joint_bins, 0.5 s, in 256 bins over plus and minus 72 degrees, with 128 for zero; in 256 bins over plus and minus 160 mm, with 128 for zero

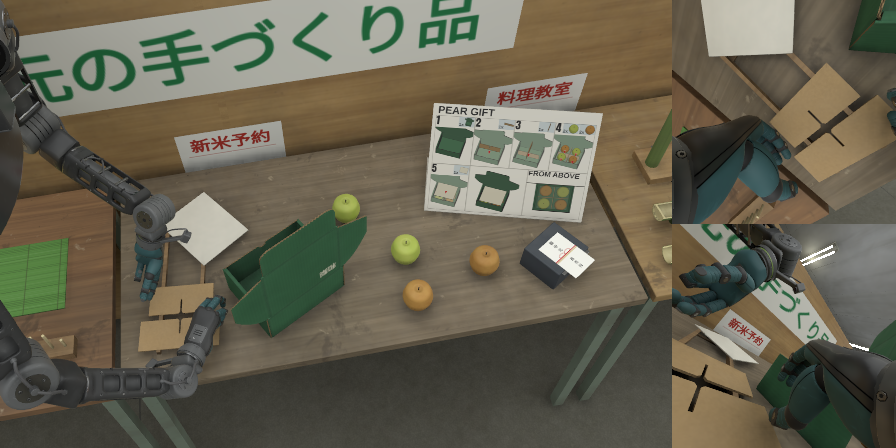R joints -4 17 -30 53 -40 51 36, 350 -84 854, 34 58 -74, 36 65 67, 40, tips 15 19 124, 24 74 126, 6 74 125, -10 40 66. L joints -9 12 -41 92 29 -83 115, 192 -23 902, -38 -77 -51, 10 -58 81, 32, tips 15 -23 125, 24 -70 125, 6 -71 125, -10 -40 66. Torso joints 647. Base. Camera 550 -921 2349, 7 57 -82, 98 -18 -4

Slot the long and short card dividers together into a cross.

132 124 128 116 129 133 123 107 128 128 128 128 128 128 128 128 128 128 128 128 128 128 128 128 128 128 128 85 128 128 128 128 128 128 128 128 128 128 128 128 128 128 128 128
